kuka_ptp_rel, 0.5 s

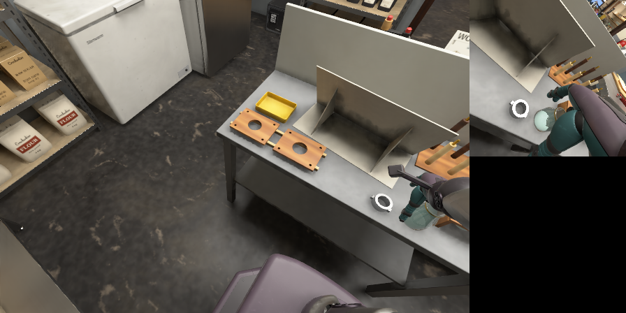R joints 51 6 44 129 -42 11 33, 450 -60 914, -1 -11 -99, 100 -9 0, 96, tips 15 -12 123, 24 105 124, 6 106 125, -10 40 66, -21 39 60. Torso joints 602. Base. Head 35 57. Camera -2 194 1474, 45 31 -84, 57 -82 0

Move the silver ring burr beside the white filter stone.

PTP_REL {A1 -19.92, A2 5.44, A3 -18.88, A4 -0.88, A5 -28.35, A6 -2.37, A7 28.95}
GRIP(77.9)
SET_thumb({thumb_x 0.1, thumb_y 11.7, thumb_z 0.9})
SET_index({index_x 0.8, index_y -15.3, index_z 1.1})
SET_middle({middle_x 0.1, middle_y -12.0, middle_z 0.0})
